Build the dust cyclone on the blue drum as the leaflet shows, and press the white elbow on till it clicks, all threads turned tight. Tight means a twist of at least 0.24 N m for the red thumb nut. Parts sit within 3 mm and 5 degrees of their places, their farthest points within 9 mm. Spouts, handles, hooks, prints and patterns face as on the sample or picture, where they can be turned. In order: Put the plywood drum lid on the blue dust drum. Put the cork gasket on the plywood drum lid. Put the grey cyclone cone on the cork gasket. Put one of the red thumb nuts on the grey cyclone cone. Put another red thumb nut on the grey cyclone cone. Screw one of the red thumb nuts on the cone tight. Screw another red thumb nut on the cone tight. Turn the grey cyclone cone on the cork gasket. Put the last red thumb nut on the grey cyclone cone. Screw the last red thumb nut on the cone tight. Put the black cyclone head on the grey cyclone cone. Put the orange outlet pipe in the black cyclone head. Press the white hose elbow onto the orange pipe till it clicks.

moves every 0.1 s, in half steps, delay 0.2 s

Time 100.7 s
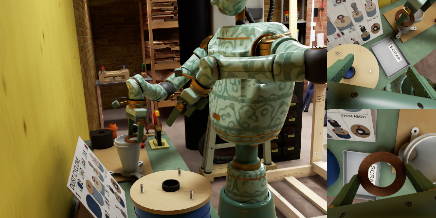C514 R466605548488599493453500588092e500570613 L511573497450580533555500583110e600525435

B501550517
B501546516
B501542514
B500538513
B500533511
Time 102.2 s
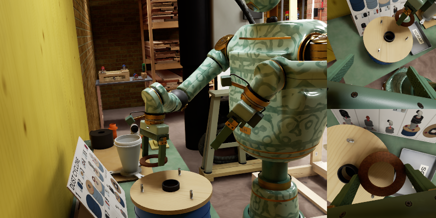C514 R484605495489599492444500583092e510570567 L534573449446580528546500589110e627525399

hold
hold
hold
R502500499
R505500492
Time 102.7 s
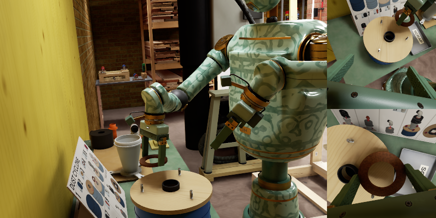C514 R484605495489599492444500583092e510570567 L534573449446580528546500589110e627525399

R511500484500502500500
R523498468500504500500
R534500452500506500500
R544504441500506500500
R546508437500506500500
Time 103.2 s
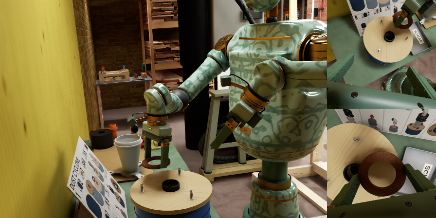C514 R488605489489599492446500584092e512569561 L534573449446580528546500589110e627525399

R539512444500506500500
R530516456500506500500
R520514474
R511512487
R504506495
